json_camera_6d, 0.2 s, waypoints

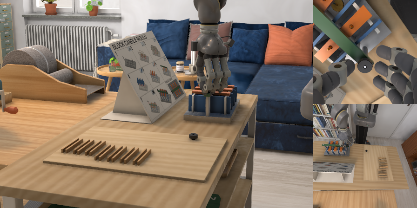R 173 -62 1633, 1 97 25, 46 22 -86, 33, tips 0 -29 176, 30 27 178, 0 27 178, -30 27 178. Camera 1264, -1 -97 -26
{"arm": {"position": [0.173, -0.062, 1.633], "rotation": [0.886, -0.122, 0.447, 0.463, 0.221, -0.859], "gripper": 0.033, "thumb": [0.000, -0.029, 0.176], "index": [0.030, 0.027, 0.178], "middle": [0.000, 0.027, 0.178], "ring": [-0.030, 0.027, 0.178]}}

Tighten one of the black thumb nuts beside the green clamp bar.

{"arm": {"position": [0.173, -0.062, 1.633], "rotation": [0.888, -0.121, 0.443, 0.459, 0.221, -0.860], "gripper": 0.028, "thumb": [0.000, -0.025, 0.176], "index": [0.030, 0.024, 0.178], "middle": [0.000, 0.022, 0.178], "ring": [-0.030, 0.023, 0.178]}}
